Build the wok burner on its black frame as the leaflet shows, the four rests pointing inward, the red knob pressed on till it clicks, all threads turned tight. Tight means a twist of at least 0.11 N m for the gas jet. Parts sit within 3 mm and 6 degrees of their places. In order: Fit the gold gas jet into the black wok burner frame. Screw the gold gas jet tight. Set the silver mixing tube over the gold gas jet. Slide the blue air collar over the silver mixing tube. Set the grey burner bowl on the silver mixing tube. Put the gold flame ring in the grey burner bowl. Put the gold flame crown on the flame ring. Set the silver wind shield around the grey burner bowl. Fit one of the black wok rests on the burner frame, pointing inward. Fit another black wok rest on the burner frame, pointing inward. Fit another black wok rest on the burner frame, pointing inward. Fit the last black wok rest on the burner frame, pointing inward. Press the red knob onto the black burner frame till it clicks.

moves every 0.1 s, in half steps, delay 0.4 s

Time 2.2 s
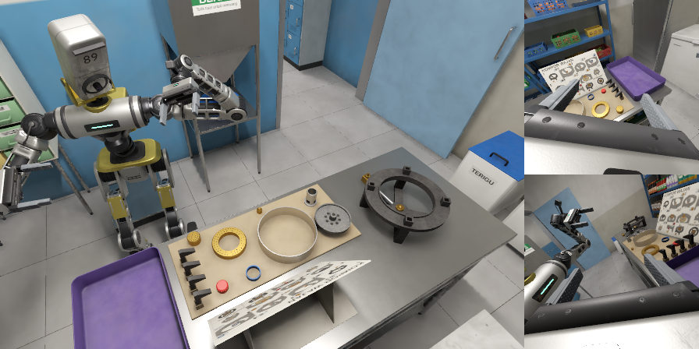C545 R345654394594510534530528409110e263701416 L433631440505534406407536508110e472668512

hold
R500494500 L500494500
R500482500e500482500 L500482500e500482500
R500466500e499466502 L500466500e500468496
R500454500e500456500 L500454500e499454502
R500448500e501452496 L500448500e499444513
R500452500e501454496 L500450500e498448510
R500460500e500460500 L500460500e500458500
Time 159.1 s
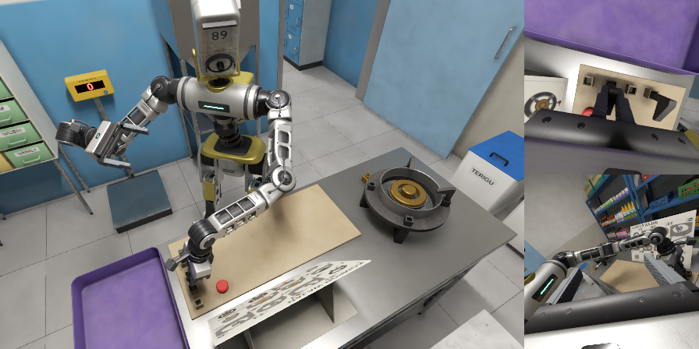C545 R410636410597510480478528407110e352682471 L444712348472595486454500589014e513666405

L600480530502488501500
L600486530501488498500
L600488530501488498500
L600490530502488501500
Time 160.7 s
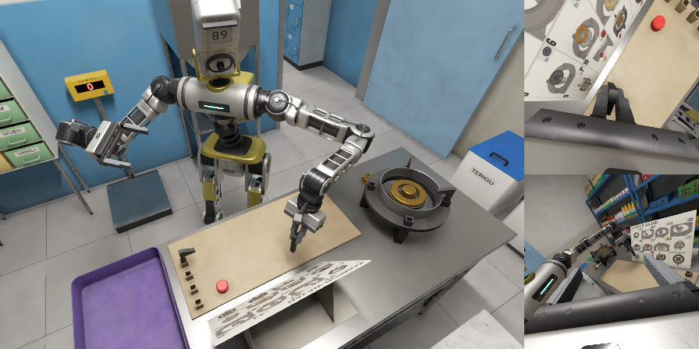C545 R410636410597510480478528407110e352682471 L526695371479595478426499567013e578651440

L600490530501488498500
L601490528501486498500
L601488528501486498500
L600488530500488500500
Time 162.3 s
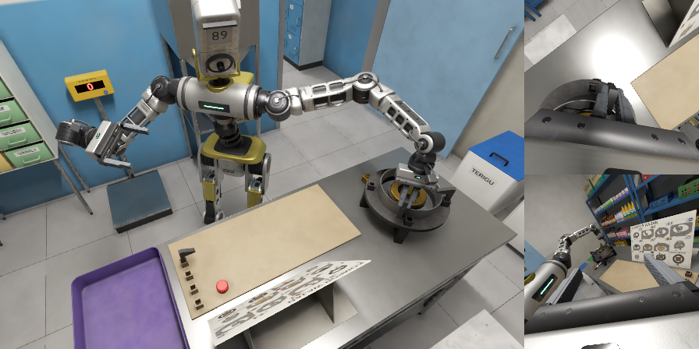C545 R410636410597510480478528407110e352682471 L616686397489595471406499535013e586626475

L506498502500498500500
hold
hold
hold
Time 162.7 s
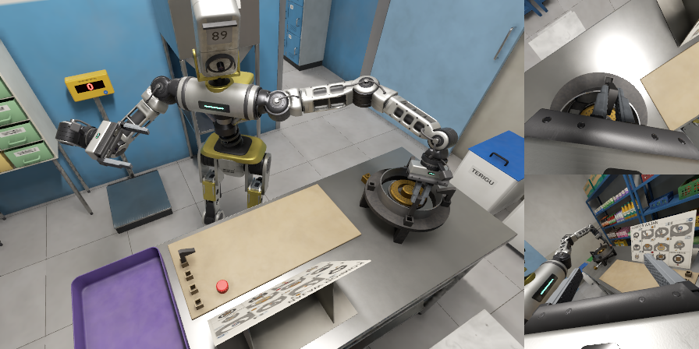C545 R410636410597510480478528407110e352682471 L624685399490595471405500532013e586627473

L497504490503500499500
L495510481
L495516485
L498522495
L500526500
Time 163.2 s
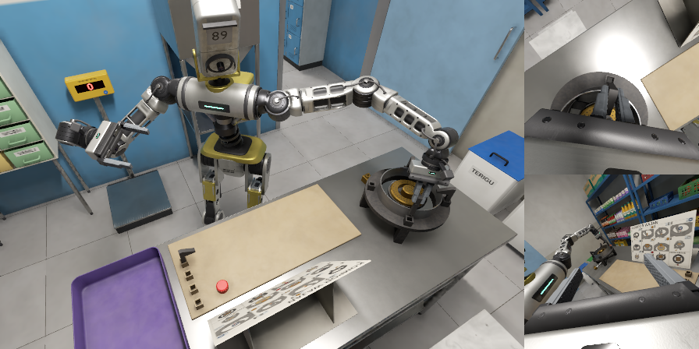C545 R410636410597510480478528407110e352682471 L624685399490595471405500531013e586628472

L500528500
L500526500
L498522499
L499514502
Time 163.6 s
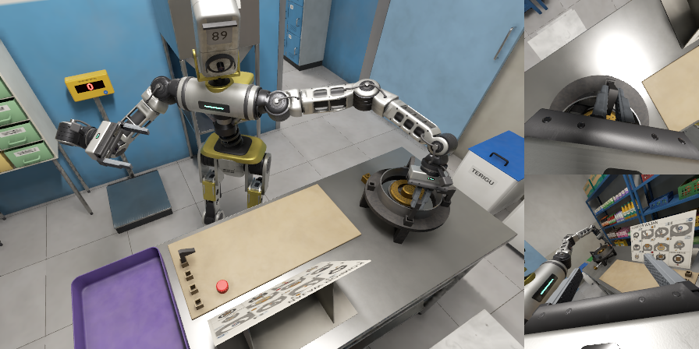C545 R410636410597510480478528407110e352682471 L623689397491596472405500531013e586629470

L500508500
hold
hold
L500504500502502501500
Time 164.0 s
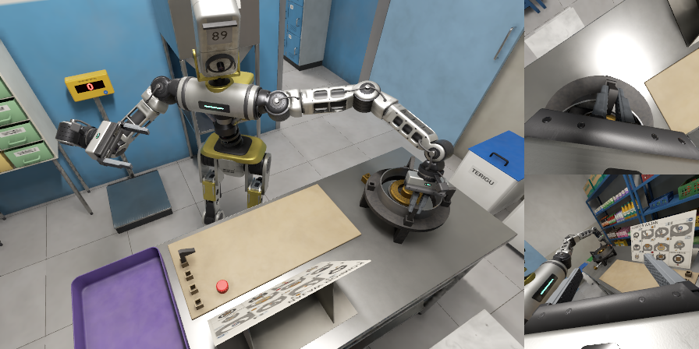C545 R410636410597510480478528407110e352682471 L623695396491596472405500531013e586630469

hold
hold
L500502500500500500512
L500498500
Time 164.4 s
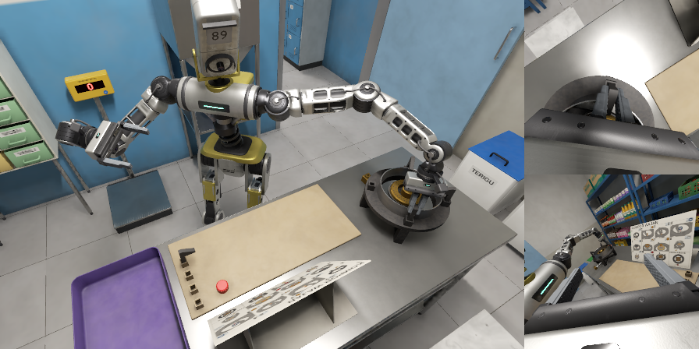C545 R410636410597510480478528407110e352682471 L623695396491596472405500531013e586630469

L500486500
L497470501
L489448500503502499500
L474434496503506499504
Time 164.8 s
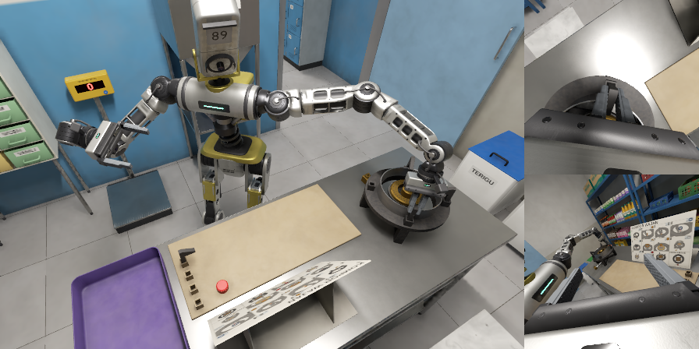C545 R410636410597510480478528407110e352682471 L623695396490596472405500531025e586630469

L443448493503508499500
L414472491504510500500
L400492487504512500500e497484518
L399502485503512499500e499494513
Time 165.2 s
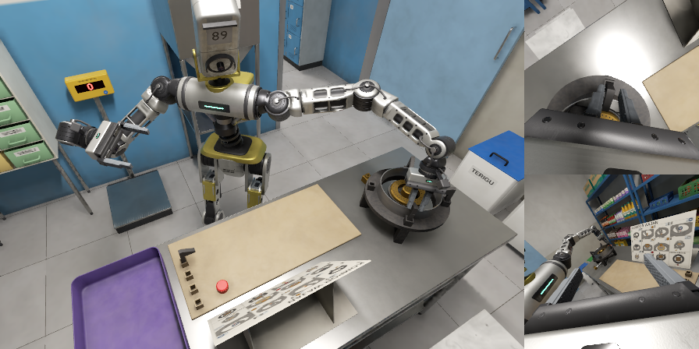C545 R410636410597510480478528407110e352682471 L621686396490596473405500533030e586627471

L398510487503512499500
L398514487504512500500
L400516487504512500500
L400516487504512500500
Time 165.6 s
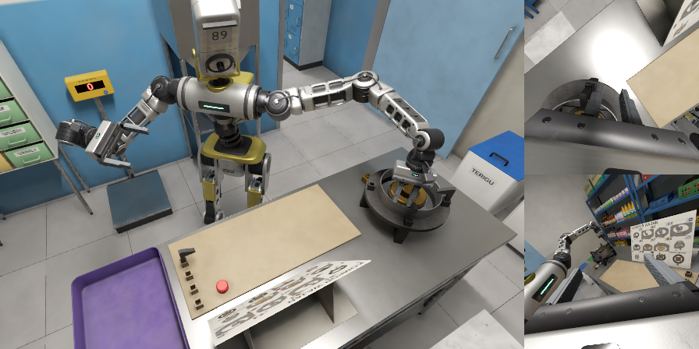C545 R410636410597510480478528407110e352682471 L602681394490597477408500540029e585623475

L398516487504512500500
L398516487503512499500
L400516487503512499500
L400514487503512499500
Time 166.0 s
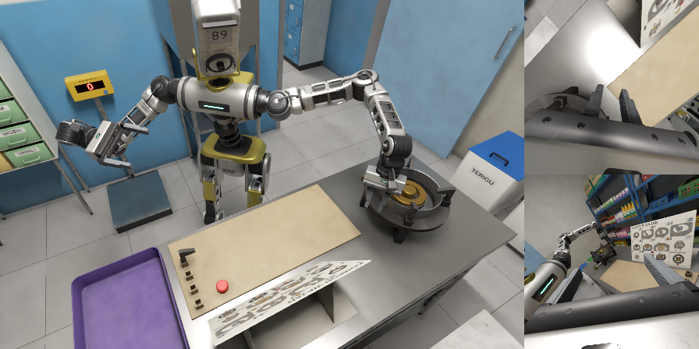C545 R410636410597510480478528407110e352682471 L580684391489598481412500548029e585623473

L400514487503512497500
L400516487505510498500
L401516486504510500500
L401516486503512499500
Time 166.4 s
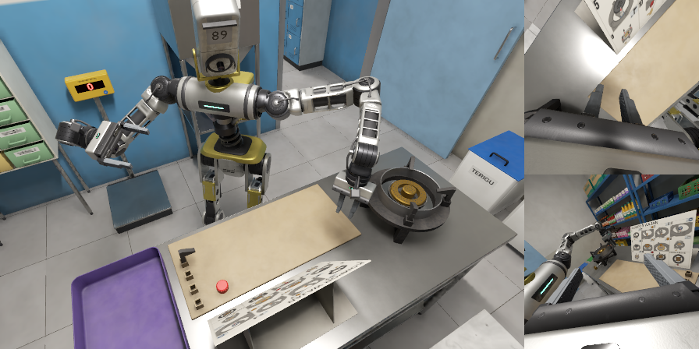C545 R410636410597510480478528407110e352682471 L557687388489598484417500556029e585628464

L400514487503512497500e459588416
L400514487503512497500
L399514485503512497500
L400516487503512497500
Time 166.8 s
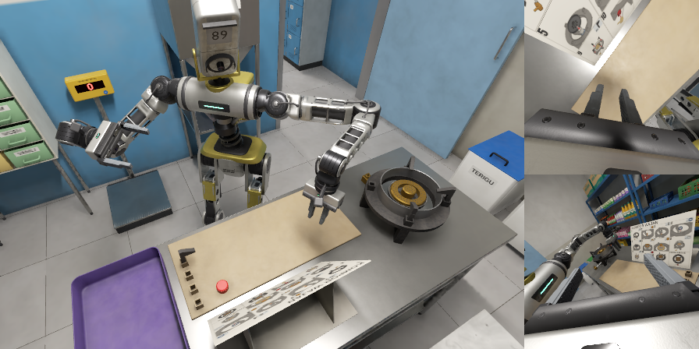C545 R410636410597510480478528407110e352682471 L535691385490599488422499563029e582647448

L400516487503512499500
L400516487503512499500e430520437
L400516487503512497500e429500439
L400514487501510496500e426494442
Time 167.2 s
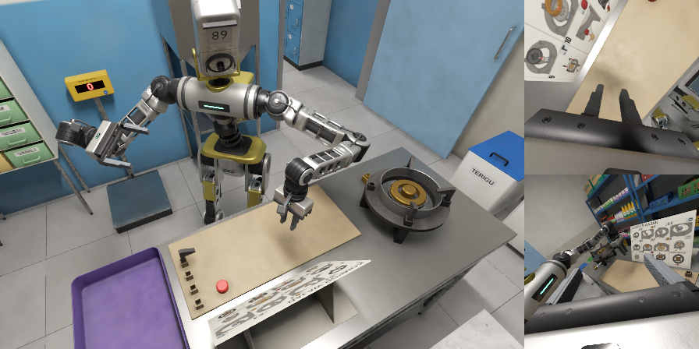C545 R410636410597510480478528407110e352682471 L516694383491599491428500569029e572659434

L400516487501510498500
L401516486503512499500e416500455
L400514487503512497500e415488459
L400514487501512496500
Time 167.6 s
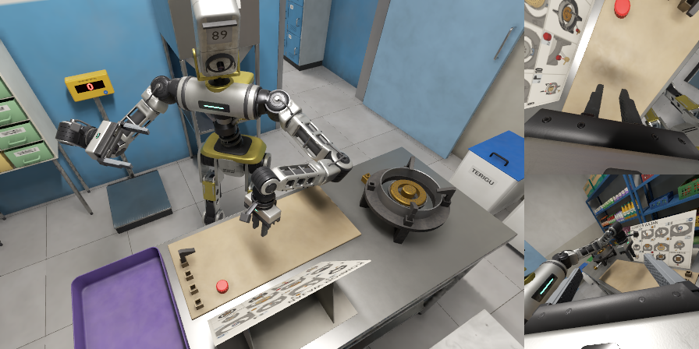C545 R410636410597510480478528407110e352682471 L493697380493600495434499575029e556664419

L401514486501512498500
L402516486501512498500
L404516487501512498500
L408514488501510498500
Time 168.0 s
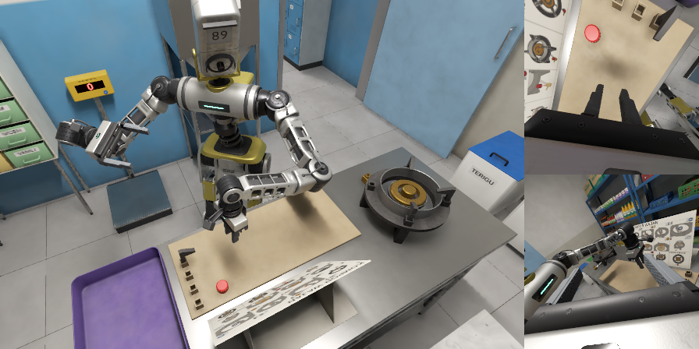C545 R410636410597510480478528407110e352682471 L471701377495600497441499581029e537663408

L423510490501508498500
L442508491501508498500
L455508494501506498500
L464506495500504500500
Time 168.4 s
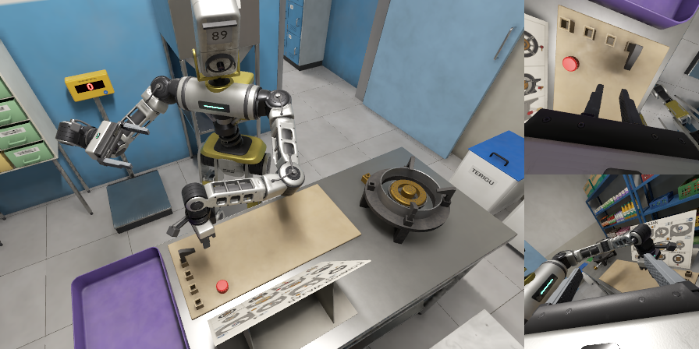C545 R410636410597510480478528407110e352682471 L446704374498600499450500586029e510661403

L480502497
hold
hold
hold
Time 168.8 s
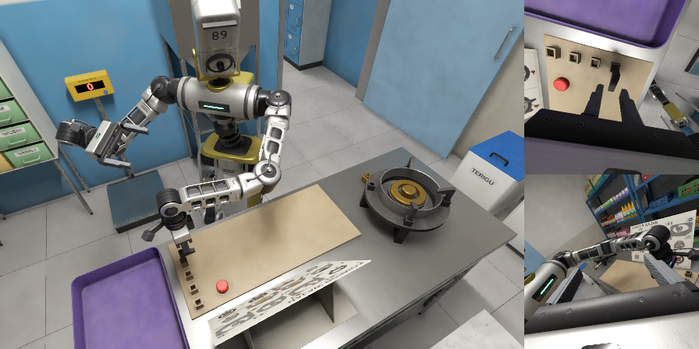C545 R410636410597510480478528407110e352682471 L434706372500600500454500589029e497659405

hold
L500512500
L503526499
L503540499
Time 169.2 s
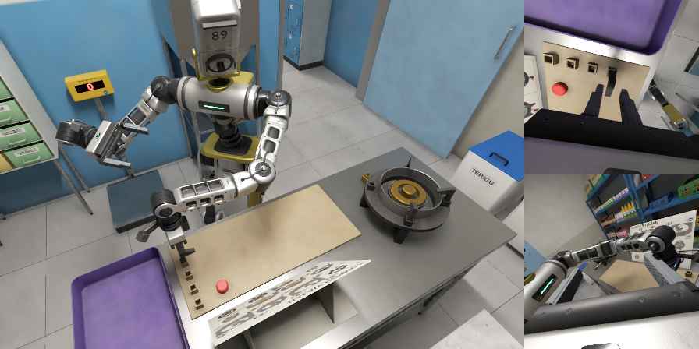C545 R410636410597510480478528407110e352682471 L432706372500600500454500589029e496659405

L502550501
L501546503
L500532500
L500518500
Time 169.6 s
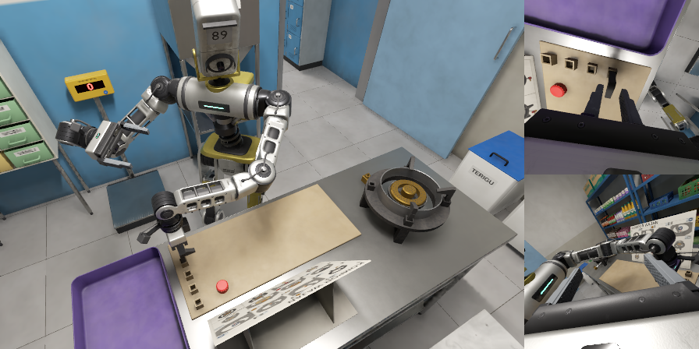C545 R410636410597510480478528407110e352682471 L433710372500600500454500589029e497661405

L500508500
hold
hold
L500500500500500500470
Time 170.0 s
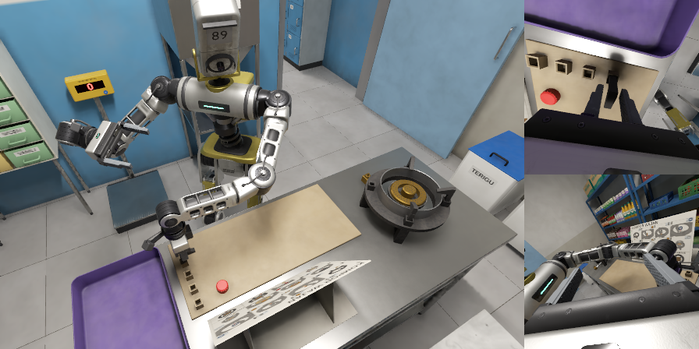C545 R410636410597510480478528407110e352682471 L433719372500600500454500589029e496665406

hold
hold
hold
L500498500
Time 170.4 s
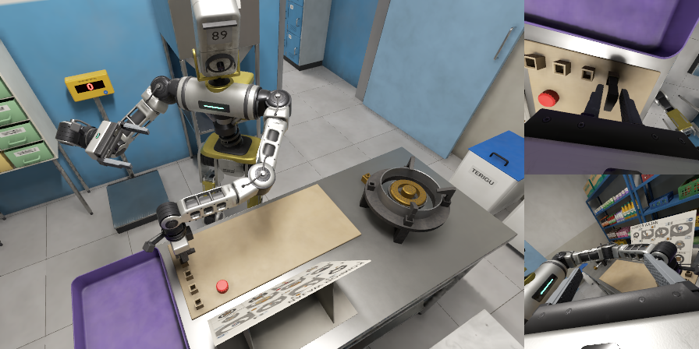C545 R410636410597510480478528407110e352682471 L433719372500600500454500589029e496665406

L500486500
L502470501
L511446504500504500500
L526432510500506500500
L557440520501508498500
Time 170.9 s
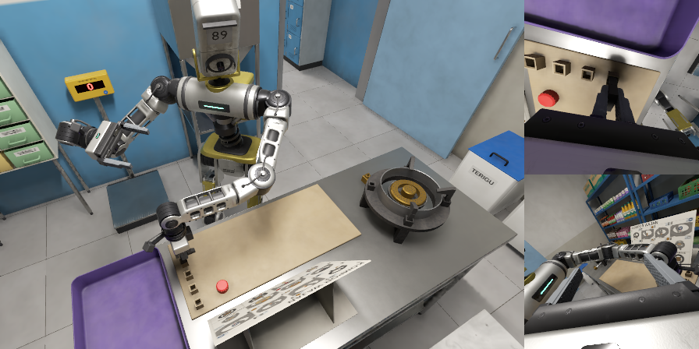C545 R410636410597510480478528407110e352682471 L433719372500600500454500589014e496665406

L579456528503510499500
L592472535502512501500
L595480536500512500500e606494504
L597486537501512498500e603490511
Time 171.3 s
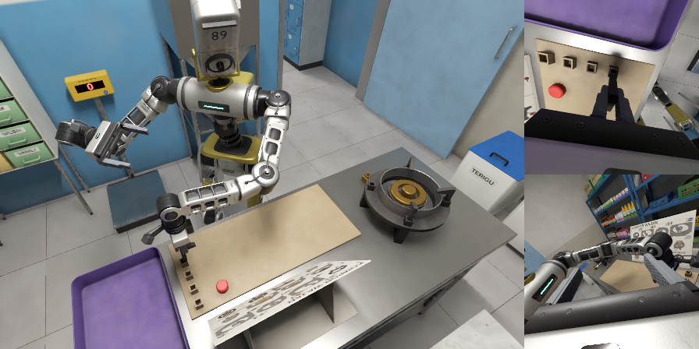C545 R410636410597510480478528407110e352682471 L437707373499600499457500590014e505660404

L597488537503514499500e597494520
L596490539503514499500e594498528
L597490537503512499500e596492535
L597490537502512501500
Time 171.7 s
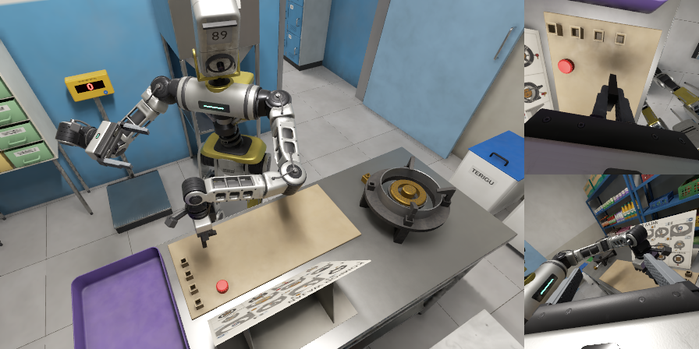C545 R410636410597510480478528407110e352682471 L454702380499600499464501593014e522660404

L597488537500512500500
L597488537501512498500
L595490536501514498500
L595490536500514500500
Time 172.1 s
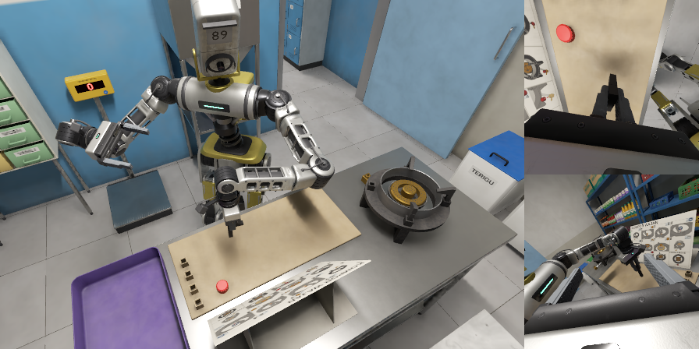C545 R410636410597510480478528407110e352682471 L478699389500600500475500597014e549658412

L597488537502512501500
L596488539503512499500
L595490536501512498500
L595490536501512498500
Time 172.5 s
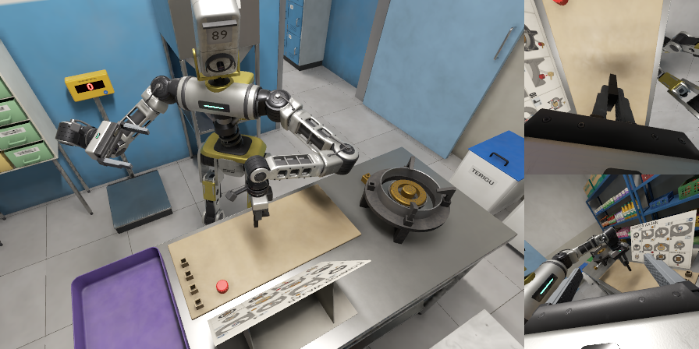C545 R410636410597510480478528407110e352682471 L497697396500600500484500599014e563655422

L595488536500512500500
L595488536500512500500
L595488536501512498500
L595488536501514498500
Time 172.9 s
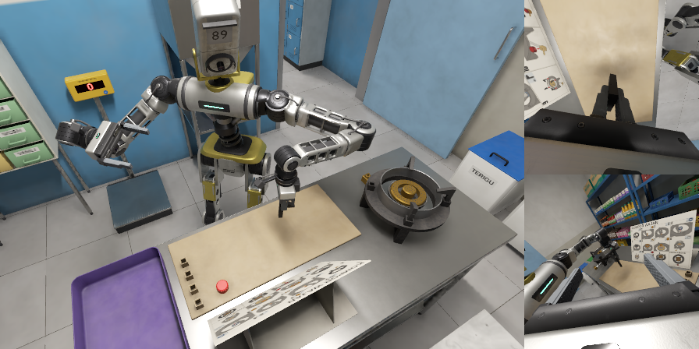C545 R410636410597510480478528407110e352682471 L521695405500600500494500600014e582644448

L596488535500514500500
L596488535500512500500e490468593
L595488536501512498500e486480580
L595488536501512498500e484486571
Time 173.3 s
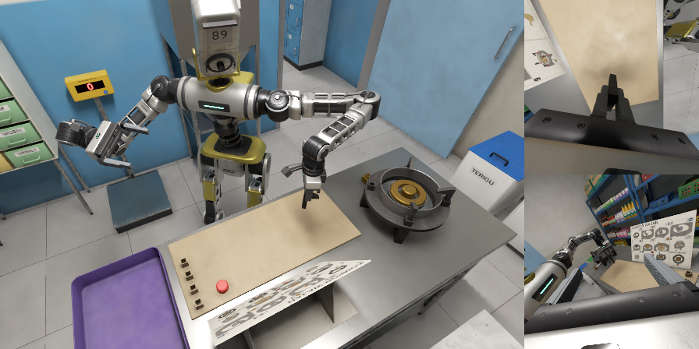C545 R410636410597510480478528407110e352682471 L542692413500600500504500600014e587631473

L595490536500512500500
L595490536500514500500
L595488536501514498500e488506543
L594488534501512498500e492514531
